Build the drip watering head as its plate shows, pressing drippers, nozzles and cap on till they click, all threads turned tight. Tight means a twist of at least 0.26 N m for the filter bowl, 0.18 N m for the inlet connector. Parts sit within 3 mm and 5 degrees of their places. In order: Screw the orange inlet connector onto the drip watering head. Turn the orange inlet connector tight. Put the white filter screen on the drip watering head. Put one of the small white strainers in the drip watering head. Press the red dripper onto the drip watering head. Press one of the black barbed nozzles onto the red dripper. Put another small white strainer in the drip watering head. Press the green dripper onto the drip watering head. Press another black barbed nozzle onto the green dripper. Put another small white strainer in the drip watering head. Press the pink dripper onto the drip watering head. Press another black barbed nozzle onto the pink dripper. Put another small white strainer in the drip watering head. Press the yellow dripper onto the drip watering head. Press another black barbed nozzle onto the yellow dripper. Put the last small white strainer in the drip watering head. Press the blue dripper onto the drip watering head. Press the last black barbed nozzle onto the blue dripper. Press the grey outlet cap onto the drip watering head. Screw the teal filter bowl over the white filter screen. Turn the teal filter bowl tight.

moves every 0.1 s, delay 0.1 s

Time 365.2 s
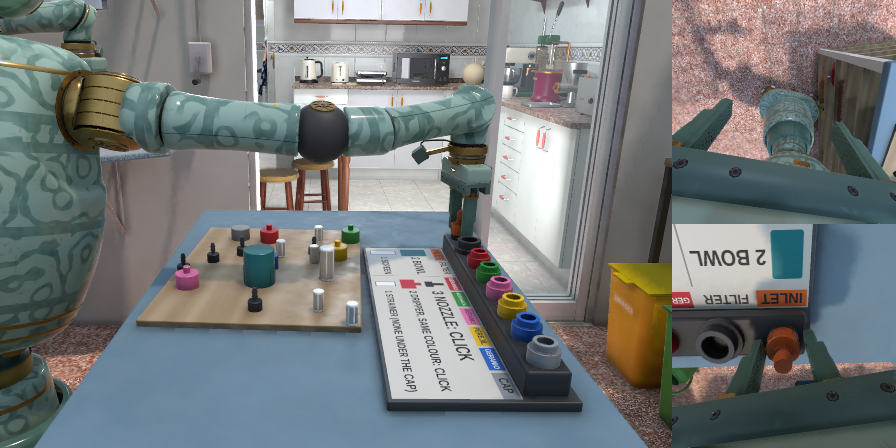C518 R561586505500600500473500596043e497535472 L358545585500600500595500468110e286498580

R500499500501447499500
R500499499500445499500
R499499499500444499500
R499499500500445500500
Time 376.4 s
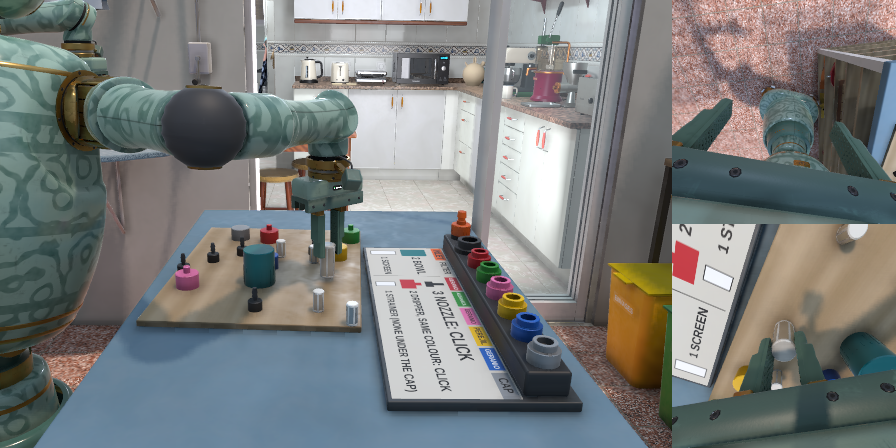C518 R500585474500600499422500438024e467525411 L358545585500600500595500468110e286498580

R524470505500517500500
R537473508500518500500
R545477509500518501500
R550482510500519500500e527498528
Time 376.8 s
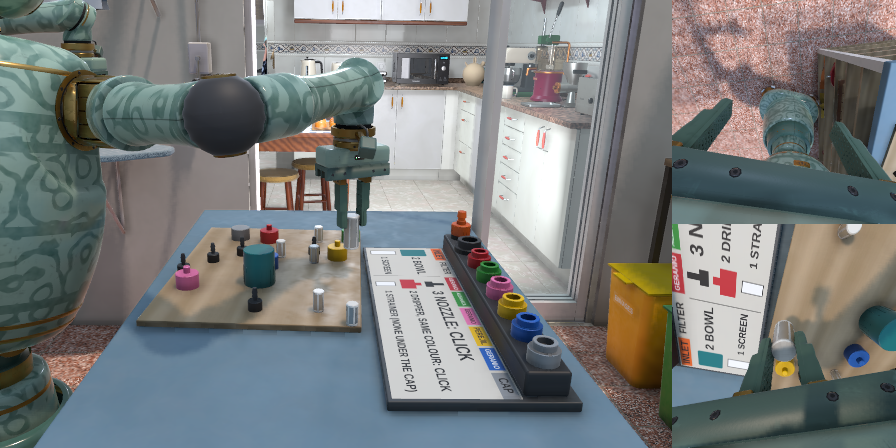C518 R512574477500600500409500458024e472523415 L358545585500600500595500468110e286498580

R552486511500519500500e527501531
R553489511500518499500e527501534
R553490510500518499500e526501537
R554491510500519499500
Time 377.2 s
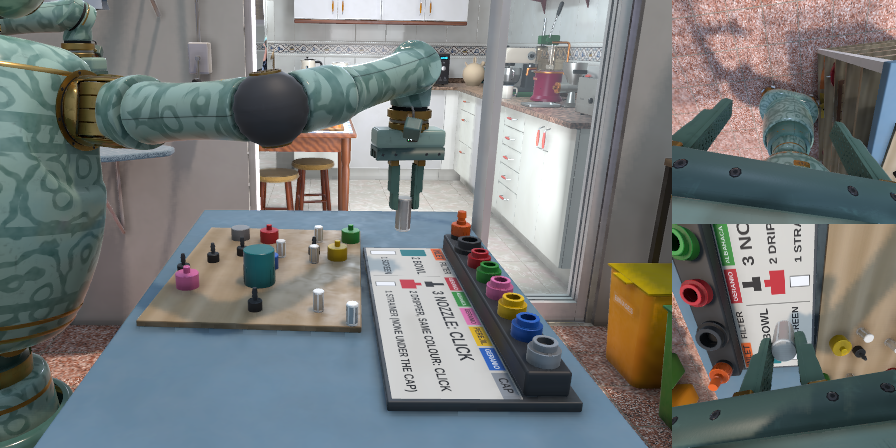C518 R534568482499600500401499485024e483522428 L358545585500600500595500468110e286498580

R553494510500519499500
R547498510500518499500
R540502507500518499500
R527507504499515499500
